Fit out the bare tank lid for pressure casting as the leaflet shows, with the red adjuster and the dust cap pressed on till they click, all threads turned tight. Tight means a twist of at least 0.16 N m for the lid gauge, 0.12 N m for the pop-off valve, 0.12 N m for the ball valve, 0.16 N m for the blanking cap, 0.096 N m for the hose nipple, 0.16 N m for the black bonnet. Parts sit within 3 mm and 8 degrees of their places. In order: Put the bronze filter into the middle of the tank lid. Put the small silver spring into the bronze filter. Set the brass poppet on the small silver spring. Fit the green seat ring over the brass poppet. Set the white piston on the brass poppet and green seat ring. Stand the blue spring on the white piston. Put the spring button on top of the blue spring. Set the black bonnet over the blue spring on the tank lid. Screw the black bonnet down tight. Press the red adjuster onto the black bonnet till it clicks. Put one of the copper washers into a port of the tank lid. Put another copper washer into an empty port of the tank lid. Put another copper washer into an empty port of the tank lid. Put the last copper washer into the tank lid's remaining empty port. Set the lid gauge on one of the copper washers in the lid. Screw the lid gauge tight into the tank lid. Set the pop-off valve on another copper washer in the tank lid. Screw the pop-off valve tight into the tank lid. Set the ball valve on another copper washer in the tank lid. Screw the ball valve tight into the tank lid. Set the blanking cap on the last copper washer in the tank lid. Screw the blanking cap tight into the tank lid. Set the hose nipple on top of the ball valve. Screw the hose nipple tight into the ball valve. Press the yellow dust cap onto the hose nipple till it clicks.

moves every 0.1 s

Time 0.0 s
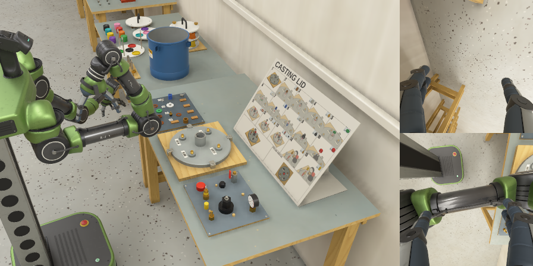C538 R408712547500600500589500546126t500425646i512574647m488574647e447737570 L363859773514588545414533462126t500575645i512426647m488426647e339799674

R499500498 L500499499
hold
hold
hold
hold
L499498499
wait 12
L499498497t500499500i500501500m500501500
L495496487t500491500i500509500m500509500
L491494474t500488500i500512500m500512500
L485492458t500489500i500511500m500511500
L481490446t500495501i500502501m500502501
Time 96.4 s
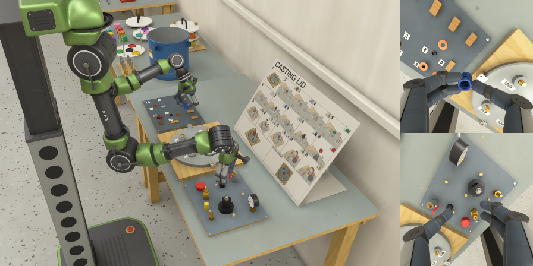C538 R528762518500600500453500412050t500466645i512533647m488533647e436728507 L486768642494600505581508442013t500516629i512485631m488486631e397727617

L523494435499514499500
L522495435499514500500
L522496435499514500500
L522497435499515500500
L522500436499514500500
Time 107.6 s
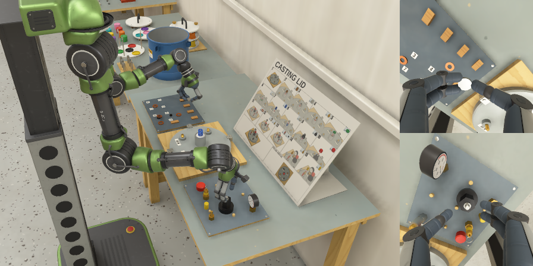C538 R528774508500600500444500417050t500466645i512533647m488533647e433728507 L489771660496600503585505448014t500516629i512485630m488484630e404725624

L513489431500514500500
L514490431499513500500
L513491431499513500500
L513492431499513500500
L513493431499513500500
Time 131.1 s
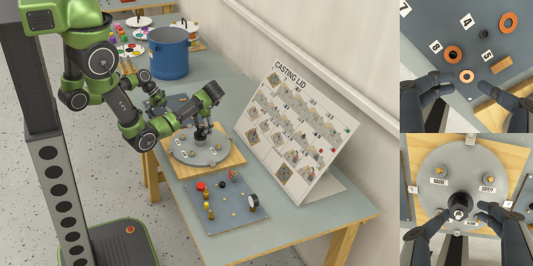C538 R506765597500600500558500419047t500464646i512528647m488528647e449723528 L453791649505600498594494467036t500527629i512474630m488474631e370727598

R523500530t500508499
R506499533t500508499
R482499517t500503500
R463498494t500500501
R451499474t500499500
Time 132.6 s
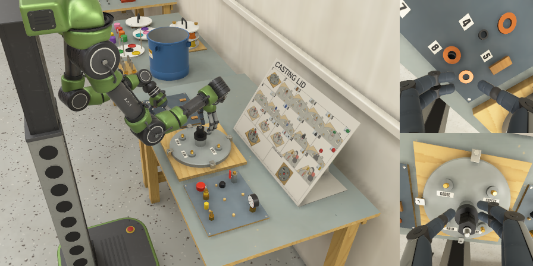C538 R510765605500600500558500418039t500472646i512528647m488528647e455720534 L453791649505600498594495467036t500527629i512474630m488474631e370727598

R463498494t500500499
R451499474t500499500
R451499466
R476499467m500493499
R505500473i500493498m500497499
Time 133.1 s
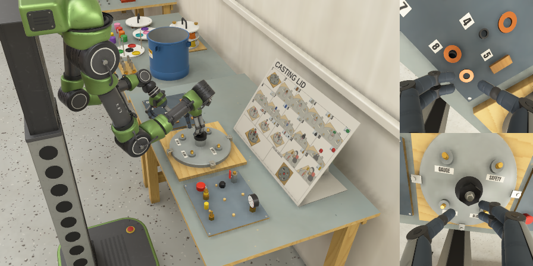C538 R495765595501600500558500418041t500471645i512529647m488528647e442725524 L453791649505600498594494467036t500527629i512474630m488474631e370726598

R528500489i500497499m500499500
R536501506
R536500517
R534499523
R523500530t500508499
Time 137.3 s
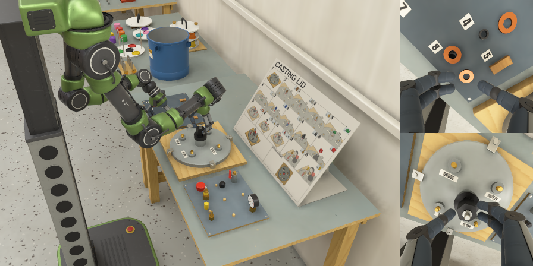C538 R503766599500600500580500440040t500471645i512528646m488528647e452721532 L453791649505600498594494467036t500527629i512474630m488474631e370727598

hold
R499499499
Rt500504500i500496500m500496500
Rt500505500i500495500m500495500
Rt500505500m500495500
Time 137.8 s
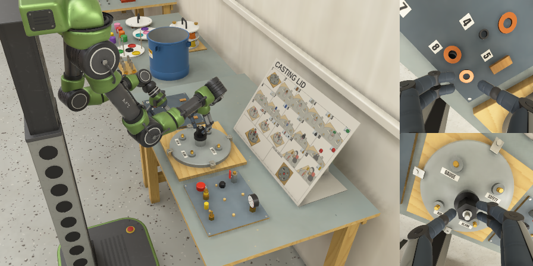C538 R503766599499600500582500443034t500474645i512525646m488525647e452721533 L453791649505600498594494467036t500527629i512474630m488474631e370727598

Rt500505500i500495500m500495500
Rt500505500i500501500m500500499
Rt500501500i500499500m500499500
Rt500508497i500493498m500492498
Rt500515494i500486496m500485496
R500500499500501499500t500520491i500482494m500481494
R500499499500506499500t500519492
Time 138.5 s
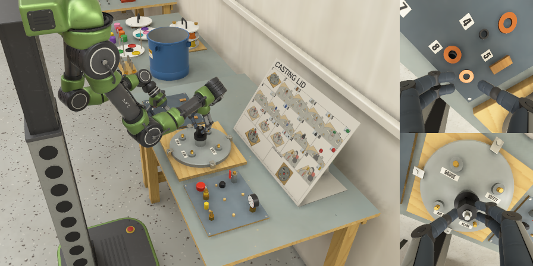C538 R503766599499600499582500443027t500479645i512523646m488522647e452721532 L453791649505600498594494467036t500527629i512474630m488474631e370727598

R500499500500512500500t500520492i500482494
R500499500501516500500
R500499500501518500500
R501499500501519500500
R501499500500520500500m500487495
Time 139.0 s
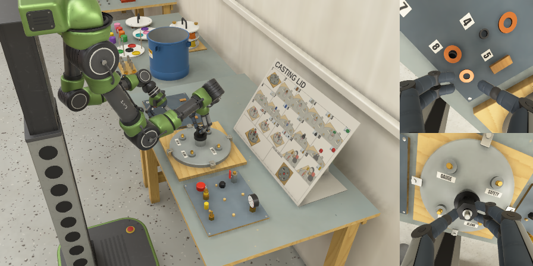C538 R502766598499600500568500427024t500480644i512522646m488518646e450722530 L453791649505600498594494467036t500527629i512474630m488474631e370727598

R502499501500520499500
R502498501500519499500
R502498500500514499500
Rm500489496
hold
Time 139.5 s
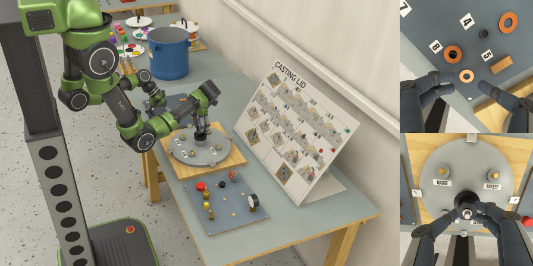C538 R502766599500600499551500414023t500480644i512522646m488518645e447723528 L453791649505600498594494467036t500527629i512474630m488474631e370727598

hold
hold
R500500499500500500500
hold
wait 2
R499499499500500500500
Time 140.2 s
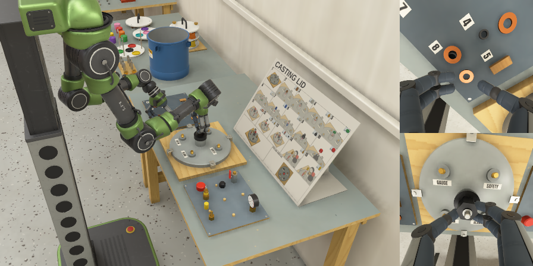C538 R502766599499600499551500414023t500480644i512522646m488518645e447723528 L453791649505600498594494467036t500527629i512474630m488474631e370727598

hold
hold
hold
R500499499t500513495i500487496m500493498
R501499500501502500500t500504499i500496499m500498500
R503498500501503499500t500499500i500501500m500501500
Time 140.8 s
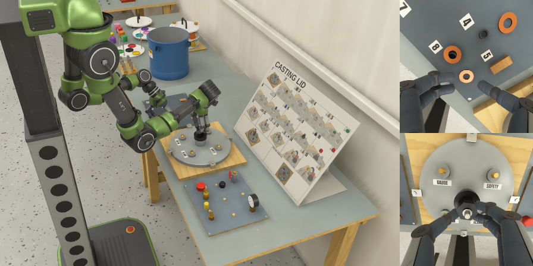C538 R502766599499600499551500414025t500479644i512523646m488518646e447724528 L453791649505600498594494467036t500527629i512474630m488474631e370727598

Rt500498500i500502500m500502500
Rt500497500i500503500m500503500
Rt500497500i500504500m500505500
Rt500495500i500503500m500507500
Rt500495500m500508500
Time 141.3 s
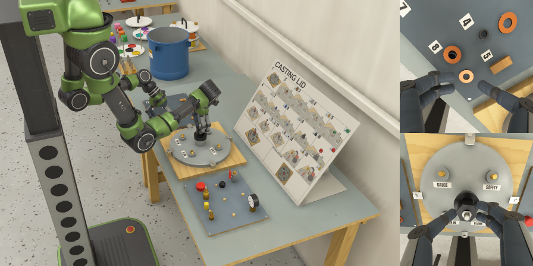C538 R503766599500600500549500413036t500473645i512527646m488525646e447724528 L453791649505600498594494467036t500527629i512474630m488474631e370727598

Ri500501500m500505500
Rm500502500
hold
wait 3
R499496499
R499486499
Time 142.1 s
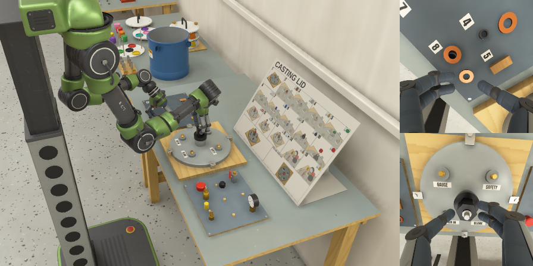C538 R503765599500600500549500413041t500470645i512528646m488529646e447724528 L453791649505600498594494467036t500527629i512474630m488474631e370727598

R499475497500501500500
R500471486500506500500
R500475472500512500500t500496500i500504500m500503500
R499488457500518500500
R499501448500521500500
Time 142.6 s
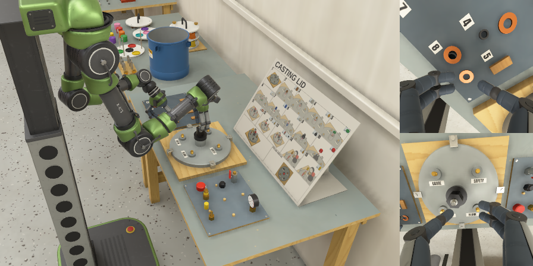C538 R503756589500600500536500407047t500467645i512531646m488531646e444725524 L453791649505600498594494467036t500527629i512474630m488474631e370727598

R499511443500522500500i500502500
R500516442500522500500
R499519443500522500500
R499521445499522500500
R499523446499522500500
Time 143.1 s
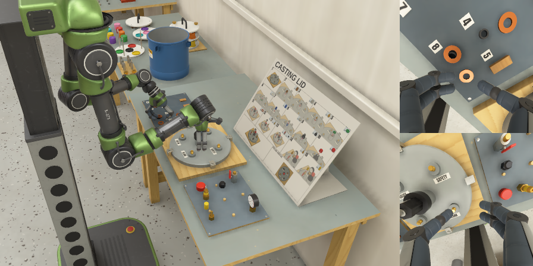C538 R504764566500600500505500400048t500467645i512532646m488531646e431728511 L453791649505600498594494467036t500527629i512474630m488474631e370727598

R499525446499522500500
R499527446500522500500
R499528447500522499500
R500531449499523499500
R499533454499522499500
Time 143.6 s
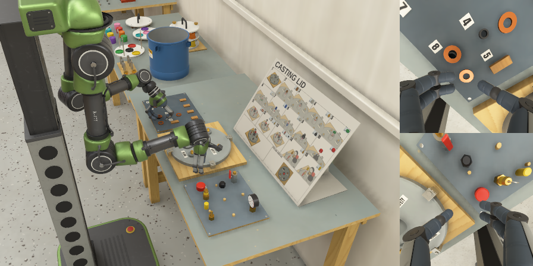C538 R504776543500600501472500404048t500467645i512532646m488531646e417728506 L453791649505600498594494467036t500527629i512474630m488474631e370727598

R499532463499519500500
R498528474499515500500
R499518485
hold
R500503498
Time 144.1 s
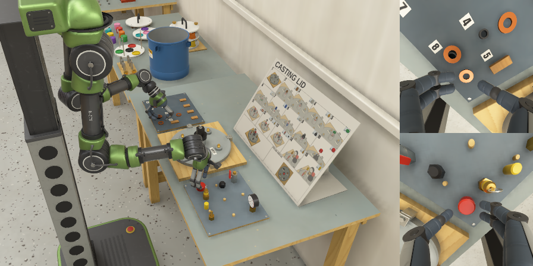C538 R504785535499600500457500410048t500467645i512532646m488531646e411728506 L453791649505600498594494467036t500527629i512474630m488474631e370727598

hold
hold
R499499500
hold
R499499500
R500499501
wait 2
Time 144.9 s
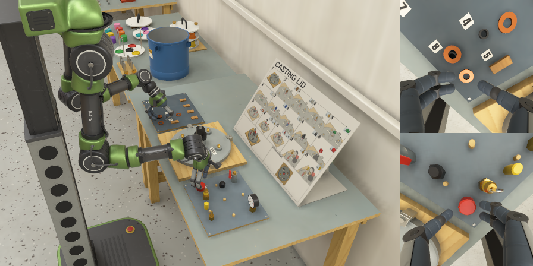C538 R504785535500600500457499410048t500467645i512532646m488531646e412728506 L453791649505600498594494467036t500527629i512474630m488474631e370727598

hold
R499501500
R499506500
R498512500
R498515500
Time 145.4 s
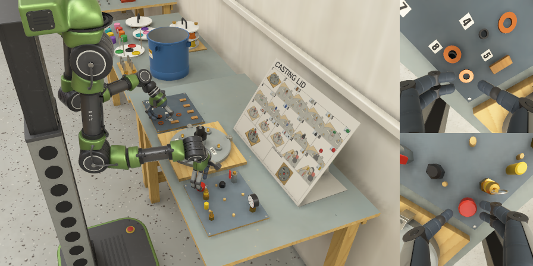C538 R504787535500600500457499410048t500467645i512532646m488531646e412728506 L453791649505600498594494467036t500527629i512474630m488474631e370727598

R499514499
R499509499
hold
R499501500
hold
Rt500504500i500495500m500496500
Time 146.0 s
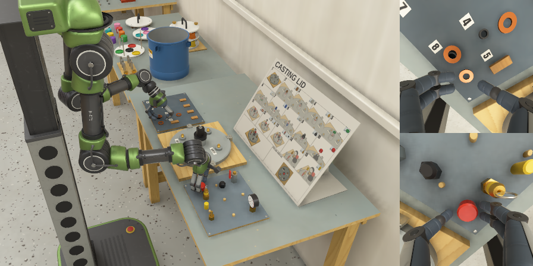C538 R504791535500600500457499410048t500467645i512532646m488531646e412728506 L453791649505600498594494467036t500527629i512474630m488474631e370727598

hold
Ri500495500
Rt500504500i500495500m500496500
Rt500504500i500495500m500496500
Ri500495500
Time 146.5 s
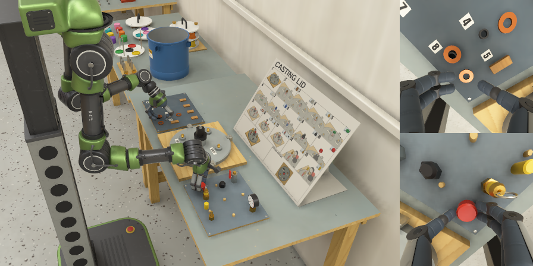C538 R504791535500600500457499410035t500473645i512524646m488525646e412728506 L453791649505600498594494467036t500527629i512474630m488474631e370727598

Rt500504500i500495500m500496500
Rt500499501i500500501m500496501
Ri500501500
Rt500502500i500498499m500501500
Rt500506498i500495498m500499499
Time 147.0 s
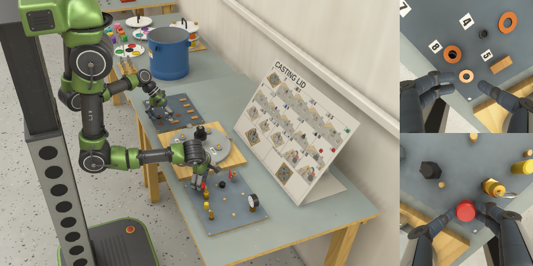C538 R504791535500600500457499410033t500473646i512523647m488523647e412728506 L453791649505600498594494467036t500527629i512474630m488474631e370727598

hold
Rt500506498m500497499
Ri500495499m500496499
Ri500494499
hold
Rt500505499m500496499
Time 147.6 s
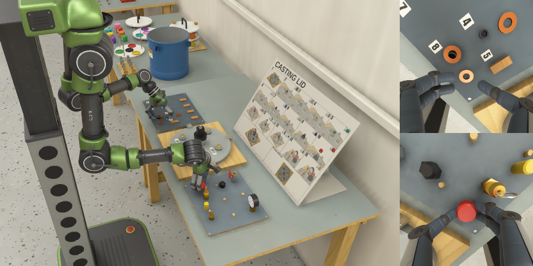C538 R504791535500600500457499410031t500475645i512522647m488523646e412728506 L453791649505600498594494467036t500527629i512474630m488474631e370727598

hold
R499498500t500506499m500495499
R499493500
R499485501500499500500
R499472506500496500500t500507498i500493498
R499461514500492500500
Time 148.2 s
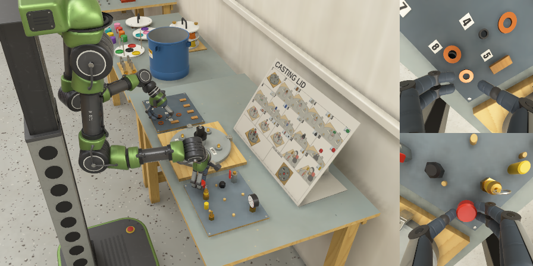C538 R504786536500600500458499409031t500475645i512522647m488523646e412728506 L453791649505600498594494467036t500527629i512474630m488474631e370727598

R500453528500488500500m500495498
R499452540500486500500m500494498
R499455551500484500500t500507498
R499460557501484500500
R499465562501484500500
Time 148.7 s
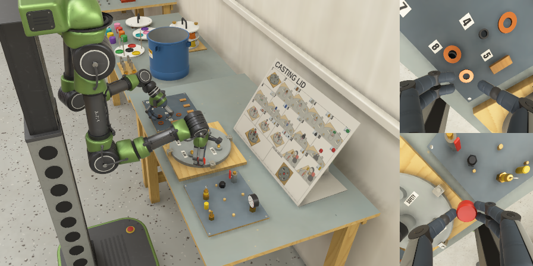C538 R504768552500600499477499403031t500475645i512522647m488523646e420728507 L453791649505600498594495467036t500527629i512474630m488474631e370727598

R499469564501484500500
R498473566501484501500
R498477567501484501500
R498481568500484500500
R499485567501485500500
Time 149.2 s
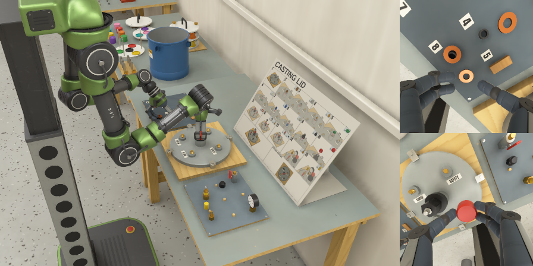C538 R503757580500600499500499400031t500475645i512522647m488523646e436727516 L453791649505600498594495467036t500527629i512474630m488474631e370727598

R499492560501486500500
R499499548501489500500
R498502530501493500500
hold
hold
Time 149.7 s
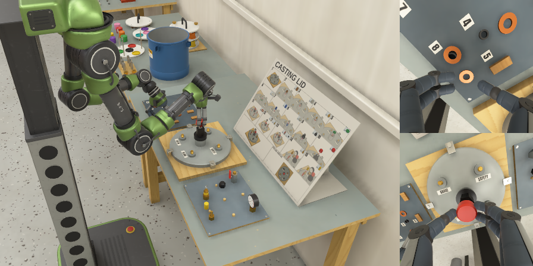C538 R503756599500600500515500401031t500475645i512522647m488523646e444725526 L453791649505600498594494467036t500527629i512474630m488474631e370727598

hold
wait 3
R500500499
hold
hold
R500503498t500517494i500485495m500487496
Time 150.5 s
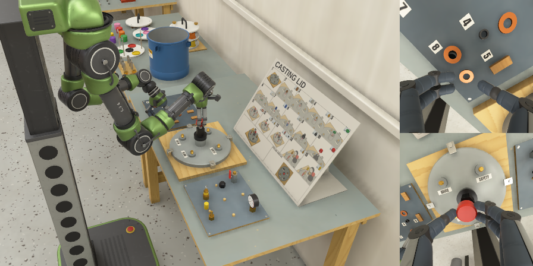C538 R503756599500600500515500401031t500475645i512522647m488523646e444725526 L453791649505600498594494467036t500527629i512474630m488474631e370727598

R501507498t500529487i500476490m500477491
R501510498t500536481i500470486m500471487
R500511498i500470487m500471487
R499510499m500470487
R499510499t500534483
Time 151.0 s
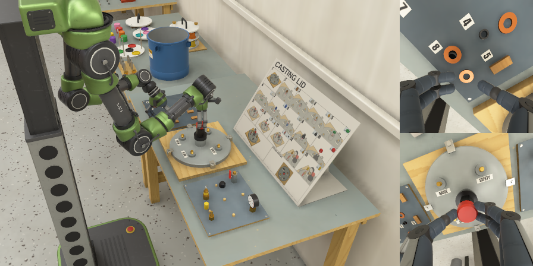C538 R503760599500600500515500401028t500477643i512521646m488522646e443725525 L453791649505600498594494467036t500527629i512474630m488474631e370727598

R500511499
R500513498
R500516498
R500518498t500534482m500472488
R500518498
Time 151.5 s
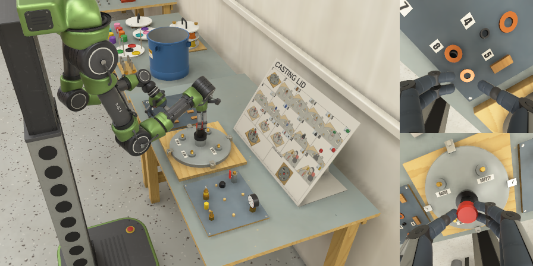C538 R503761599501600501515501401028t500478643i512521646m488522645e443725525 L453791649505600498594494467036t500527629i512474630m488474631e370726598

hold
hold
hold
R500511496498500501500
R500507496
R500504496
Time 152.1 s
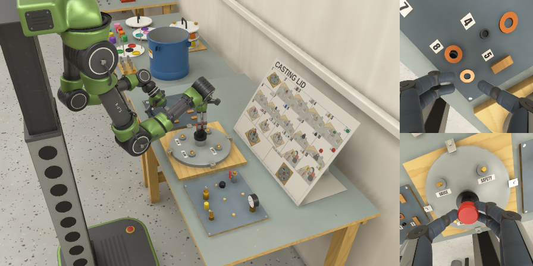C538 R503761599501600501515501401027t500479642i512522646m488523646e443725525 L453791649505600498594494467036t500527629i512474630m488474631e370727598

R500501497
R500498496
R500497497
R500497497
R500497497
hold
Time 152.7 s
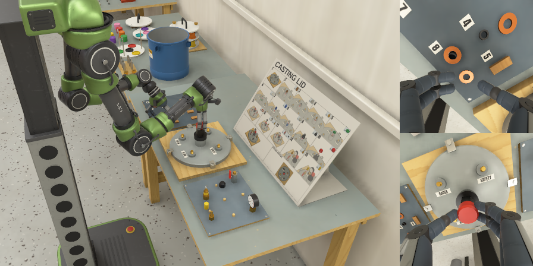C538 R503761599500600500515500401028t500478642i512522646m488523646e443725525 L453791649505600498594494467036t500527629i512474630m488474631e370727598

hold
R499499498500500500500
hold
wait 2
R500498498t500521492i500481493m500481494 L500506499
R500497497t500504499i500496499m500497499 L500511499
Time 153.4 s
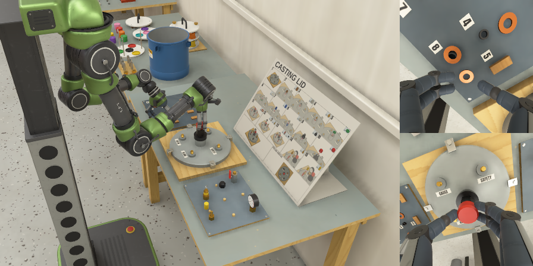C538 R503761599500600501515501401028t500478642i512522646m488523646e443725525 L453791649505600498594494467036t500527629i512474630m488474631e370727598

Rt500499500i500501500m500501500 L500515499
Rt500498500i500502500m500502500 L499513499
Rt500498500i500504500m500503500 L499509499
R500496498t500498500i500504500m500504500
R500488498
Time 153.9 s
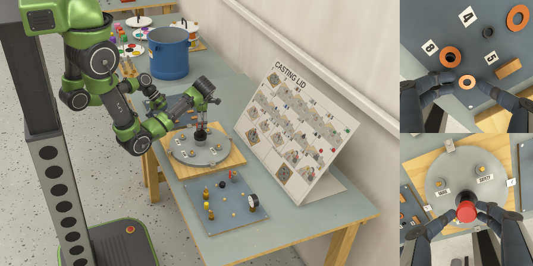C538 R503760599500600500515500401037t500473643i512526647m488527646e443725525 L453796649505600498594494467036t500527629i512474630m488474630e370727599

R501478496t500497500i500505500m500504500
R507475484500502500500t500486501i500513500m500512500
R515478469500504500500t500487502
R523487454500505500500t500491502 Li500499501m500499501
R528494445500504500500t500497501
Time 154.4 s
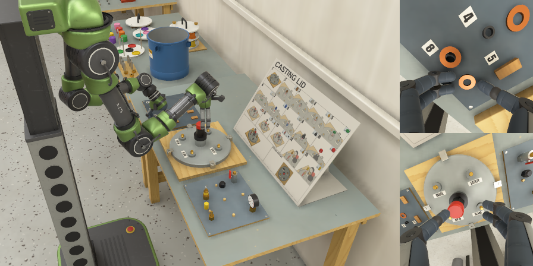C538 R508752590500600500512500401061t500460645i512538647m488538647e445725524 L453796649505600498594495467035t500527629i512475630m488475630e370727599

R530501441
R531504439499501500500t500499500
R531507439499499500500
R531508439499498500500
R531509440500497500500
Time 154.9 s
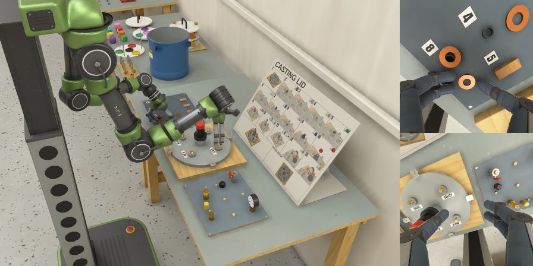C538 R521754566500600500511500401064t500459645i512540647m488540646e447725517 L453796649505600498594495467036t500527629i512474630m488474630e370727599

R531511440499496500500 Li500499501
R531511440499496500500 Lm500499501
R530512440499495499500
R530513441500495499500
R530514441500494500500
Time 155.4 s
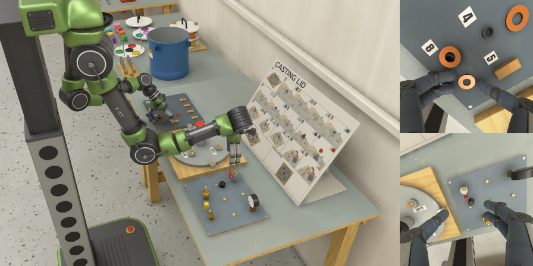C538 R535759541500600500517500401064t500459645i512540647m488540646e455723512 L453796649505600498594495467036t500527629i512474631m488474631e370727599

R531514441499493500500
R530515441499492500500
R530517441499490499500
R528518443500489499500
R524519451500488500500
